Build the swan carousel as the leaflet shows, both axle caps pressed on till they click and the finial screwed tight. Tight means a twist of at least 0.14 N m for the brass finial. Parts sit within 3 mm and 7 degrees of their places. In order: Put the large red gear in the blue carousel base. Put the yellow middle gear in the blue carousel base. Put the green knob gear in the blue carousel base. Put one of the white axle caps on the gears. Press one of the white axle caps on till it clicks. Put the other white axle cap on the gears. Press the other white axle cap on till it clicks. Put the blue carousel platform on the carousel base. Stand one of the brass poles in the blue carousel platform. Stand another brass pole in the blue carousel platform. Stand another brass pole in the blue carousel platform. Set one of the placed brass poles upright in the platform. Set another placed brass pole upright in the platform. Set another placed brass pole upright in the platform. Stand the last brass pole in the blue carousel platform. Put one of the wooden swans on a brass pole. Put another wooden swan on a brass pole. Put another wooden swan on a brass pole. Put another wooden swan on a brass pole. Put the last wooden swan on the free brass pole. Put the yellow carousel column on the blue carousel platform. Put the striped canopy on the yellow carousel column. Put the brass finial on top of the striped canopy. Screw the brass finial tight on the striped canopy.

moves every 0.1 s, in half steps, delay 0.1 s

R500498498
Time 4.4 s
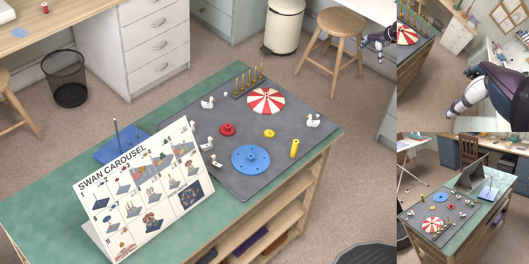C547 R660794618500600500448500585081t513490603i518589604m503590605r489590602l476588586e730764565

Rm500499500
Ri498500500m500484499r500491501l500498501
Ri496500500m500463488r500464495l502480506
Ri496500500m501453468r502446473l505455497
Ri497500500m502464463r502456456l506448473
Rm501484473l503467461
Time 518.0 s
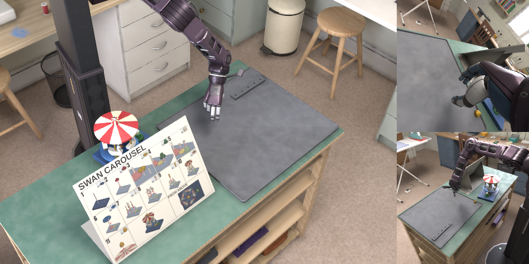C547 R515818563500600500474500403038t513514605i520565606m505565606r492534556l482532550e483720574

R472500501500542500500
R472502503500540500500
R472502503500540502500
R472502503500540502500
R472502503500542500500
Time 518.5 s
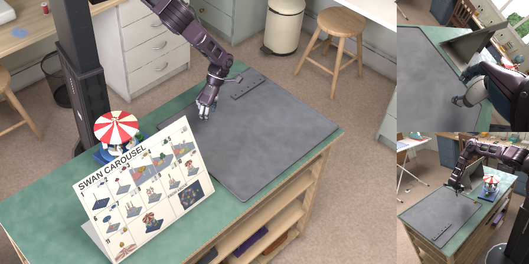C547 R508819564500600500442500419038t513514605i520565606m505565606r492534556l482532550e482722573

R474502503500542500500
R474500503500540500500
R474500503500540500500
R474502503500540500500
R474504503500540500500
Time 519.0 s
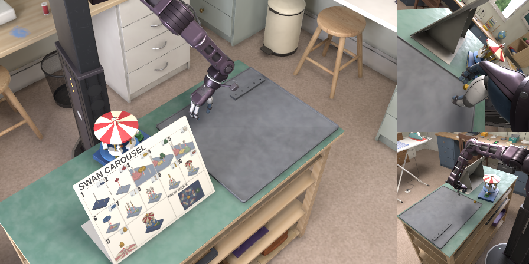C547 R501820564500600500417500444038t513514605i520565606m505565606r492534556l482532550e481722573

R474502503500542500500
R472502503500542502500
R474502503500540500500
R474504503500540500500
R474502503500540500500
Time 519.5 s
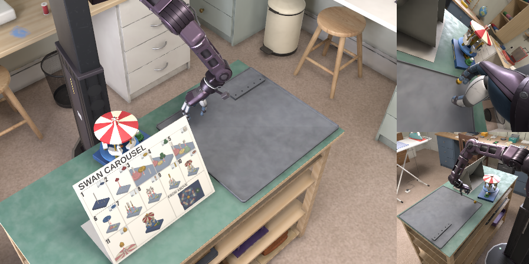C547 R495821564500600500403500477038t513514605i520565606m505565606r492534556l482532550e481722573

R472504503500542500500
R472504503500540500500
R472504503500540500500
R472506503500540500500
R472506503500542500500
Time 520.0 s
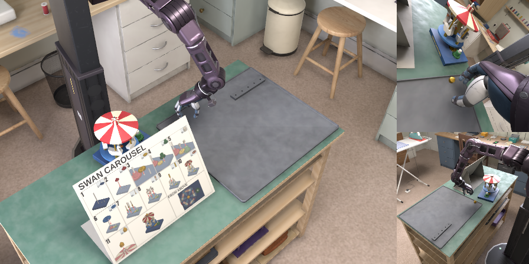C547 R488822565500600500401500512038t513514605i520565606m505565606r492534556l482532550e482720573

R472506503500542502500
R472506503500540500500
R468508504500540500500
R468510504500540500500
R468512504500540500500
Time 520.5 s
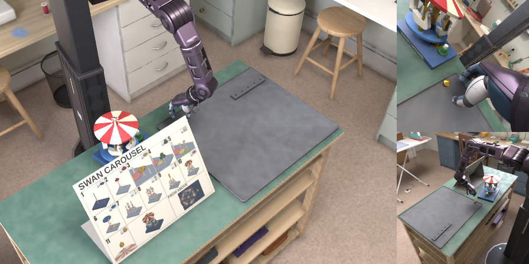C547 R481824565500600500411500546038t513514605i520565606m505565606r492534556l482532550e481720573

R466516504500540500500
R464522503500540500500
R464530503500538500500
R472540503500524500500
R484546503
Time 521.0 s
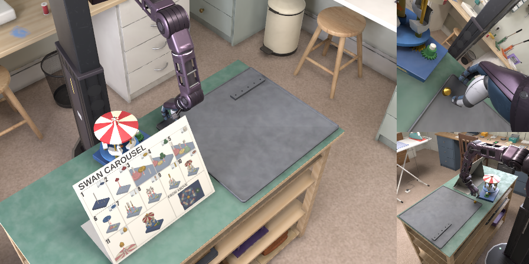C547 R473830565500600500431500573038t513514605i520565606m505565606r492534556l482532550e478724571

R493532503
hold
hold
R501498504500500500500
hold
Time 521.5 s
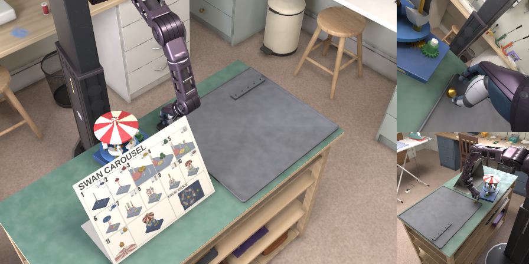C547 R472836565500600500433500574038t513514605i520565606m505565606r492534556l482532550e474730569

hold
R500520502t500505499i500497499m500498499
R503540504t500509499i500494499m500496499r500500498l500501498
R501546504t500504500i500498500m500499500r500499500l500501500
R501536504t500506500i500497500m500497500r500500498l500500499
R501524504t500497500i500501500m500500501r500500501l500500501
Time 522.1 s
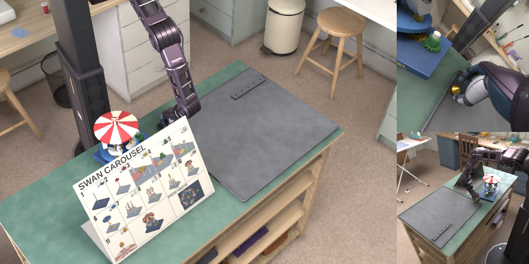C547 R472842566500600500433500574028t513520604i520560605m505562605r492534555l482533549e471738569

R500514502t500497500
R500506502m500501500
hold
hold
hold
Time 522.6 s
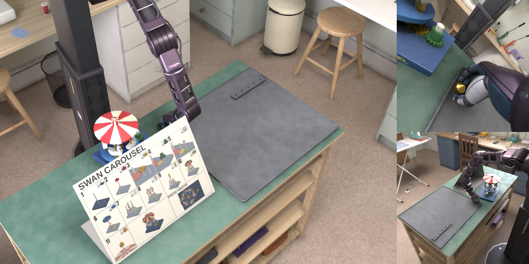C547 R472845566500600500433500574032t513517604i520561605m505562605r492534555l482533550e469742569

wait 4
R501500504t500505500i500495500m500495500
hold
Rm500495500
Rt500504500i500495500m500495500
Rt500503500m500495500
Rt500503500i500495500m500495500
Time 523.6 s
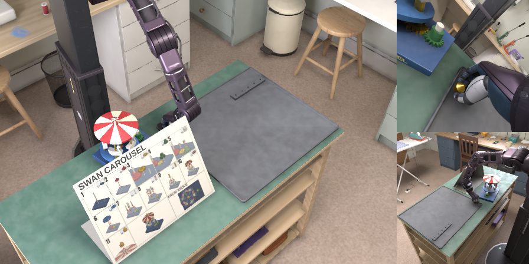C547 R472846566500600500433500574021t513522604i520556605m505556605r492534555l482533550e469742569

Rt500499500i500499500m500499500
Rt500505499i499498499m500499499r500500499
Rt501508498i499497499m500498499r500500497l501500498
hold
R498494502i500496499m500497499
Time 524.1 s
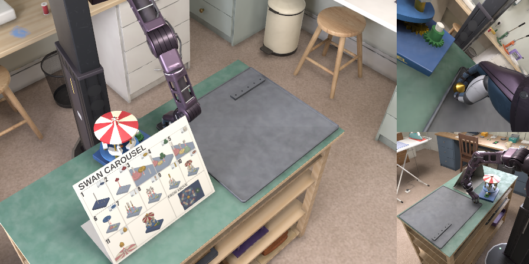C547 R472846566500600500433500574018t513524604i520554605m505554605r492534554l482533549e469742569

R498488502t500505499r500500498l500500498
R500478502r500500498
R500466502m500498499l500500498
R500466502i499497499r500501499l500501499
Rt501506499l500501499
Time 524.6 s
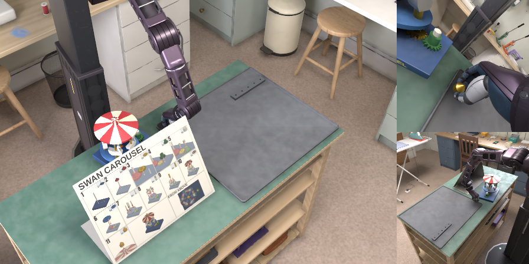C547 R472841566500600500433500574018t512523604i520554605m505553605r492534551l482533546e471738569

Rt501507498i499496499m500497499r500501499
R498498502r499501498l500500499
hold
Rl500500499
R500494502
